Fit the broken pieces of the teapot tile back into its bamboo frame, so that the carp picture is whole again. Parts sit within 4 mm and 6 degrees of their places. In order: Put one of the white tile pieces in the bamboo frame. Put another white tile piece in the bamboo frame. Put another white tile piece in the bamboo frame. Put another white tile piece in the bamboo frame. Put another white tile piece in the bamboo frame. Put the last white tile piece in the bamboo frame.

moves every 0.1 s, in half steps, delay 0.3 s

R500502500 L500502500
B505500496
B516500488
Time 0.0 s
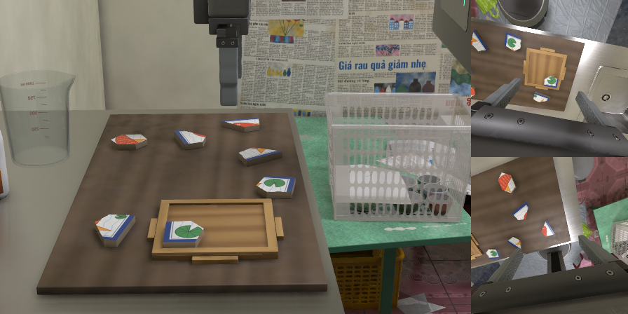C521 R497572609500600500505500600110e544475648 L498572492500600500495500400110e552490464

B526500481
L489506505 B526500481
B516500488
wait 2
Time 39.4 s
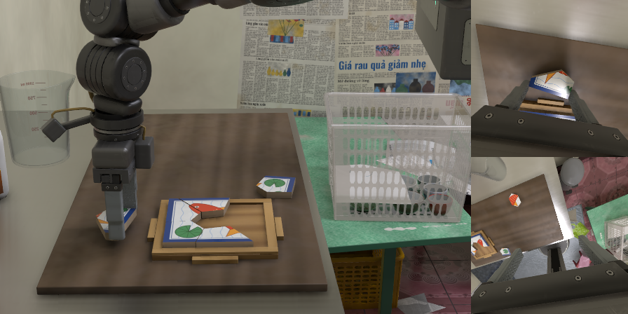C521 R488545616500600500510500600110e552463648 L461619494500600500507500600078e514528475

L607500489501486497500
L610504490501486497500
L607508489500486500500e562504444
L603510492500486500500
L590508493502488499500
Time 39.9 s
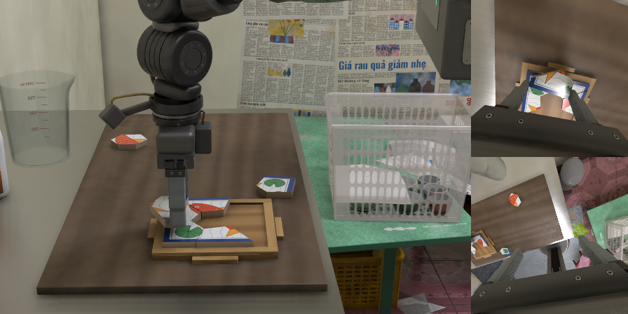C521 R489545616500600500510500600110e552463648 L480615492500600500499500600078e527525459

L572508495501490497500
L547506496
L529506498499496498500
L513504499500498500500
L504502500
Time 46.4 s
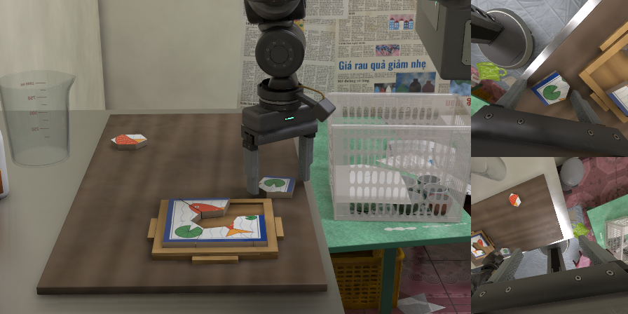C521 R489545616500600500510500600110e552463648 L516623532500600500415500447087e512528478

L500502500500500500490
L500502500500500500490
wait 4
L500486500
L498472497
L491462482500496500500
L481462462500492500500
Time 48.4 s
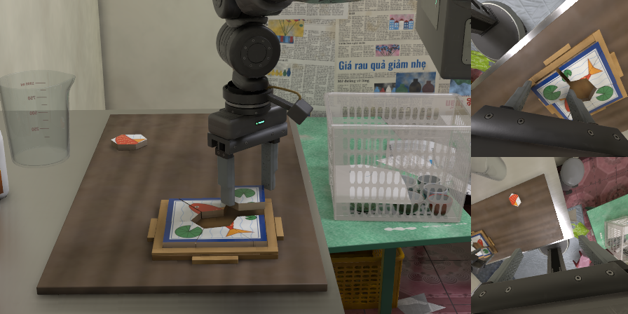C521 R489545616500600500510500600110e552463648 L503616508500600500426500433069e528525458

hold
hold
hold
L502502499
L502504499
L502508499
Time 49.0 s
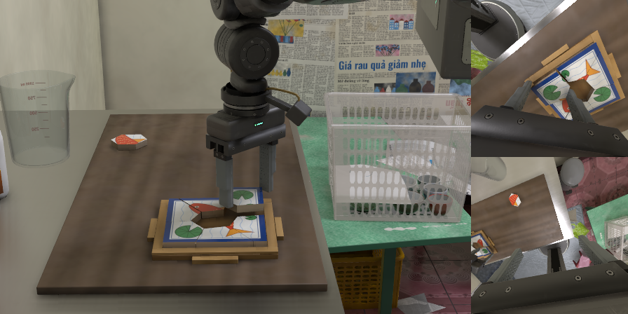C521 R489545616500600500510500600110e552463648 L503617507500600500426500432069e528525458

L501512502
L501514502
L500514500
L500514500
L500512500
L500508500
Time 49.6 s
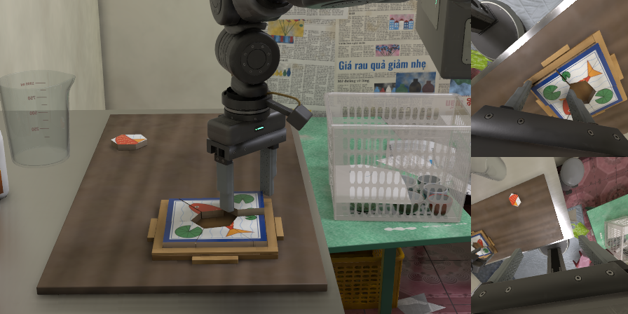C521 R489545616500600500510500600110e552463648 L503619507500600500426500432069e528527458

L500506500500500500510
L501504502500500500506
hold
hold
hold
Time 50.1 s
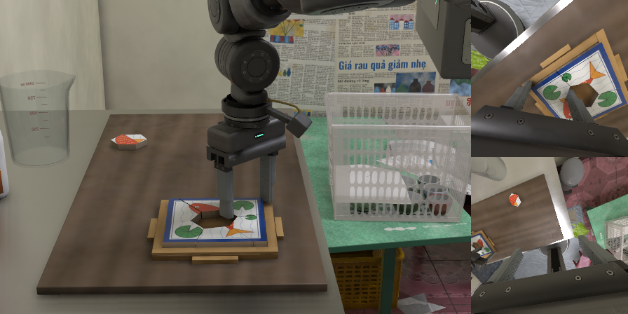C521 R489545616500600500510500600110e552463648 L503621507500600500426500432069e528528458

hold
L498486504500498500500
L493472511500496500494
L478466533500490500500
L464470556500482500500e461466551
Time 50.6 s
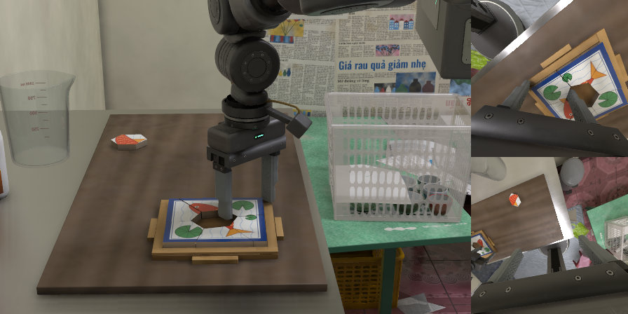C521 R489545616500600500510500600110e552463648 L503621507500600500426500432075e527528458

L449480577500476500500
L439492591500472500500
L434500598500470500500
L435502595500468500500
L437502594500468500500
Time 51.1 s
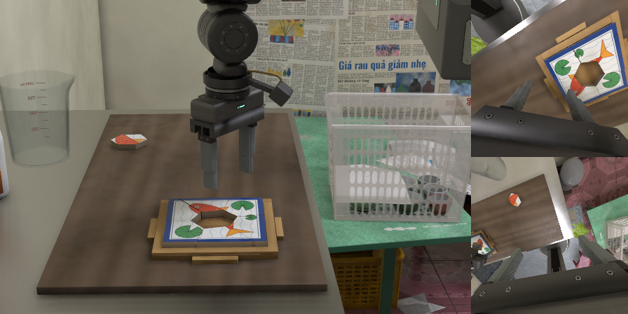C521 R489545616500600500510500600110e552463648 L495614520500600500437500423069e521522467

L437502594501468502500
L434502598501470502500e461502607
L436504597500470500500
L434504598500470500500
L436506597499468503500
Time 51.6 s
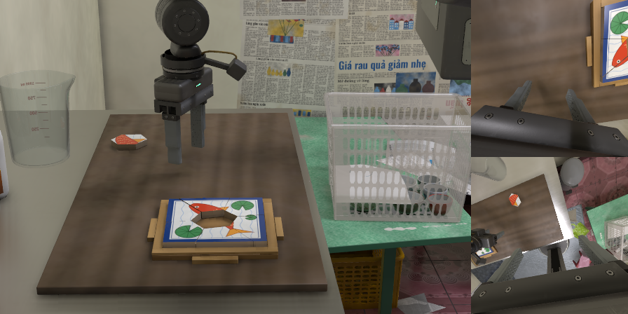C521 R489545616500600500510500600110e552463648 L478614545501600500461500408069e506523492

L437508594499470503500
L439512591501470502500
L446510576501474502500
L458508562499480503500
L471506540499488503500
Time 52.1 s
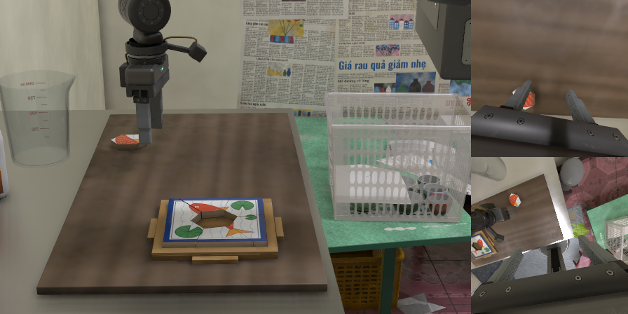C521 R489545616500600500510500600110e552463648 L461615570501600500487500401069e499527523

L482506523500492500500
L489504509500496500500
hold
hold
hold
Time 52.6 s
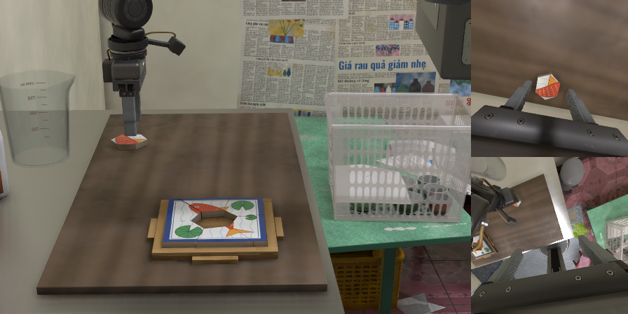C521 R489545616500600500510500600110e552463648 L453616582501600500502500400069e501533546

hold
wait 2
L496508500
L488516500
L484524501
L485526502
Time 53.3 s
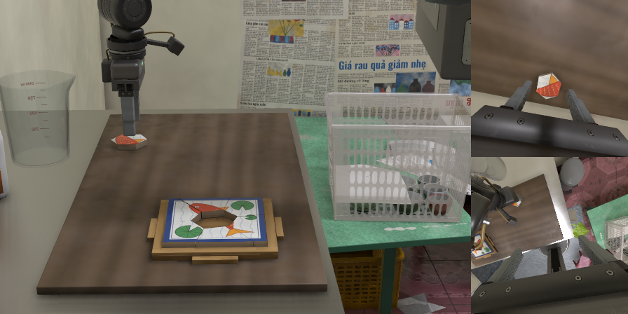C521 R489545616500600500510500600110e552463648 L453616582500600500502500400069e501533548

L491524501
L497518499
L499512498
hold
hold
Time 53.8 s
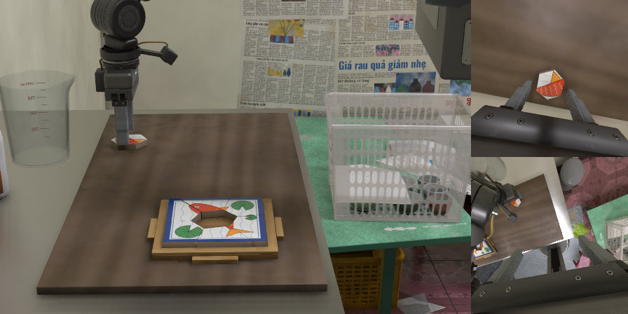C521 R489545616500600500510500600110e552463648 L450621582501600500502500400069e503538554

hold
L500502500500500500460
L502502499500500500460
L502502499500500500460
L500502500500500500460
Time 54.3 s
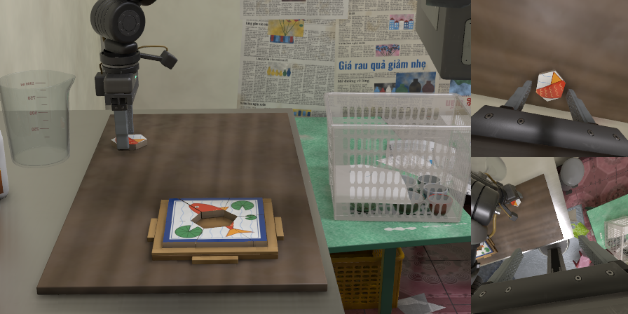C521 R489545616500600500510500600110e552463648 L450622582500600500502500400069e503539554

L500502500500500500490
L501502502500500500490
L501502502500500500490
L500502500
hold
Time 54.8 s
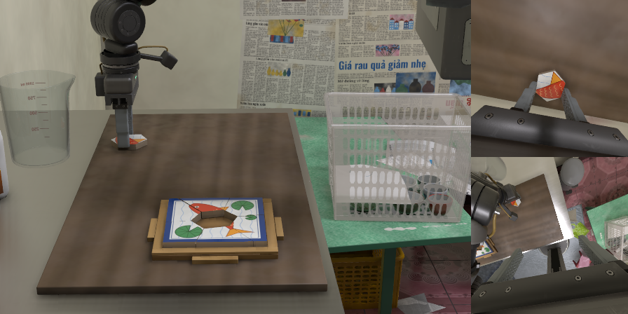C521 R489545616500600500510500600110e552463648 L450622582500600500502500400050e503539554

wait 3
L501486497500502500500
L503472493500506500500
L512462478500522500500e486444440
L522462460500540500500e484436411
L532472435500560500500
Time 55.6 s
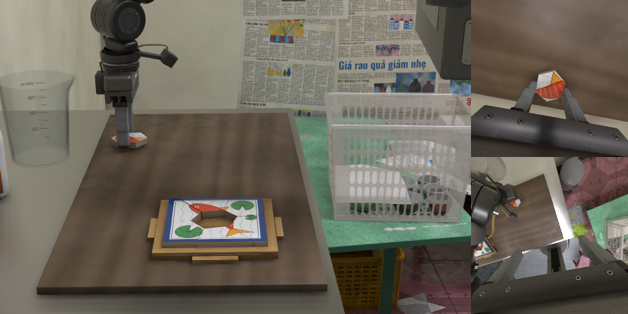C521 R489545616500600500510500600110e552463648 L450620582500600500500500400050e503539554

L540488421502576499500
L544500413501586497500
L546500412499588498500
L549502412500590500500e514462399
L549502412500590500500e520462405
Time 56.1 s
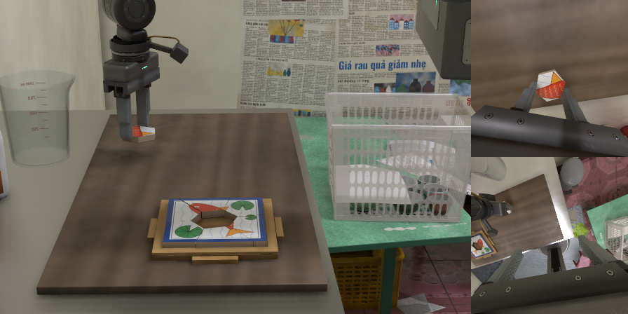C521 R489545616500600500510500600110e552463648 L457614568500600500454500411050e500526531

L548502411499590498500e523470410
L547502409499588498500e527482407
L545502410499588498500e530492405
L545500410500590500500e535500405
L545502410500590500500
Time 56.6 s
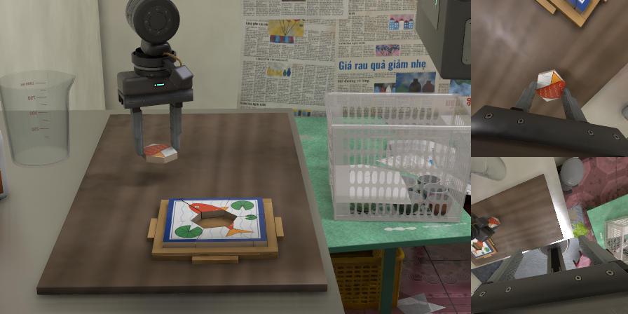C521 R489545616500600500510500600110e552463648 L468614547499600500407499464050e503517505

L546502412499590498500e542504412
L546502412499588498500e545506417
L546506412499590498500e550506419
L544508413500588500500e555514418
L544510416500584500500
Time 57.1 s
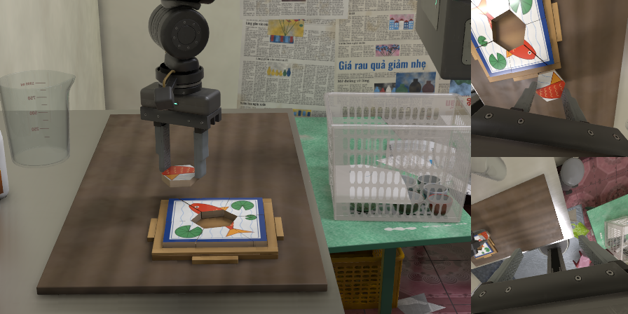C521 R489545616500600500510500600110e552463648 L480614522500600500412500548050e513517481

L537508427500572500500
L530508443500560500500
L520506464500542500500
L512504478499526498500
L505502490
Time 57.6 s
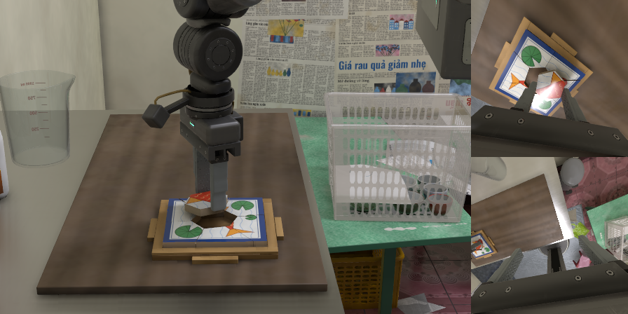C521 R489545616500600500510500600110e552463648 L491616501500600500465500594050e526520461

hold
hold
hold
hold
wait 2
L501502502501502502500
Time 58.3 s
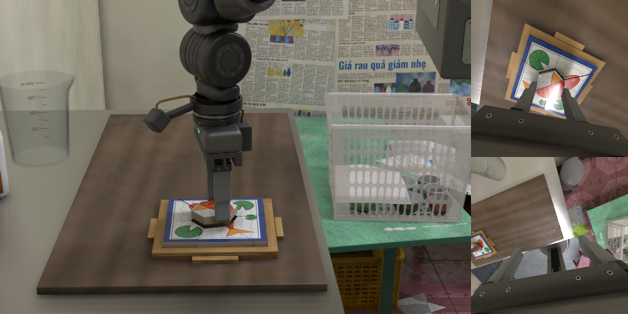C521 R489545616500600500510500600110e552463648 L493616497501600500481500598050e530521457

L499504503
L501508502
L500510500
L500512500
L500512500
L500510500e499514498
L500508500e501514497
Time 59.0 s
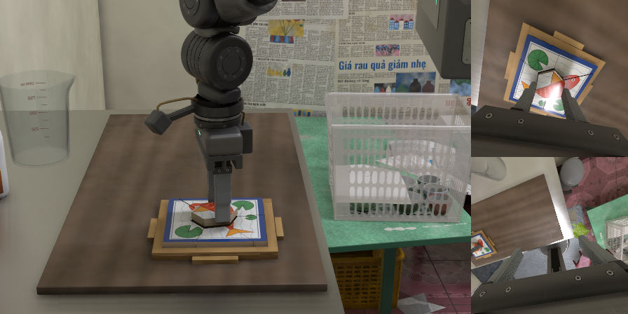C521 R489545616500600500510500600110e552463648 L493617497500600501482499598050e530522456

Le502508496
L501504502500500500510
L501502502500500500507
hold
L500502500
